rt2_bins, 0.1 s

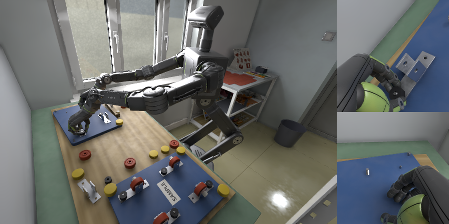R 708 8 49, 3 49 -87, 100 -1 2, 27, tips 15 26 125, 21 67 125, 4 68 125, -13 67 121, -28 70 109. L 673 227 45, 0 0 -100, -98 -21 0, 16, tips 20 -30 124, 24 -61 125, 6 -61 125, -10 -43 56, -22 -42 51. Base. Camera 364 882 565, -16 -84 -52, -99 14 8

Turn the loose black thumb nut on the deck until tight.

0 128 128 128 128 128 128 185 128 128 128 128 128 128 128 128 128 128 128 128 128 128 128 128 128 128 128 128 118 254 128 128 128 128 128 128 128 128 128 128 128 128 128 128 128 128 128 128
